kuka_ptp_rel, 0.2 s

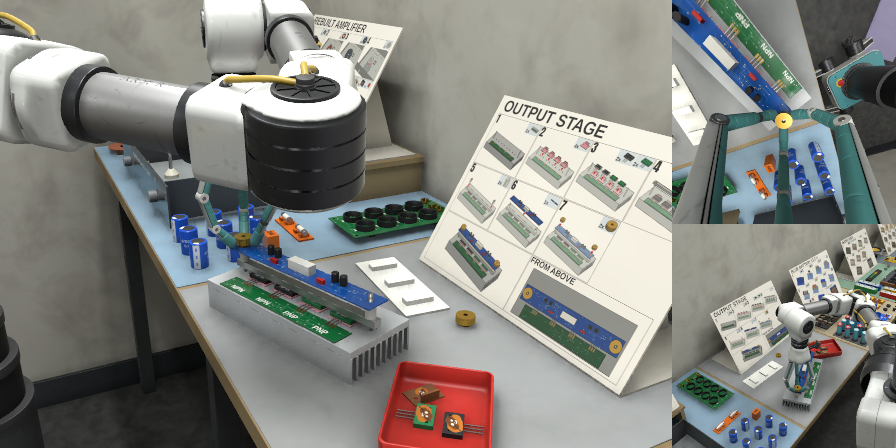R joints 85 65 -69 132 -88 100 127, 361 -207 878, 0 1 -100, -48 88 0, 21, tips 0 -18 199, 14 9 199, -14 7 199. Torso joints 250. Base. Camera -59 -1003 1246, 55 75 -36, 80 -59 0

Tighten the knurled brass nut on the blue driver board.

PTP_REL {A1 -0.58, A2 0.19, A3 0.72, A4 0.24, A5 -0.09, A6 -0.10, A7 -19.61}
GRIP(7.9)
SET_thumb({thumb_x 0.0, thumb_y -9.9, thumb_z 3.0})
SET_index({index_x 12.0, index_y 9.2, index_z 5.0})
SET_middle({middle_x -10.2, middle_y 8.1, middle_z 4.0})
